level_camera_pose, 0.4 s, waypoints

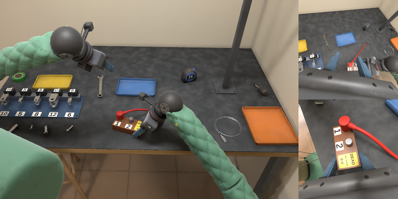R -34 783 701, -54 82 18, 32 0 95, 60. L -154 526 761, 34 75 56, 86 0 -52, 52. Camera 1601, 1 67 74, 100 -1 0
R492696425446582518532500595060 L462632440534575556586500448052

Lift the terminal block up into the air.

R491687426446582518532500595050
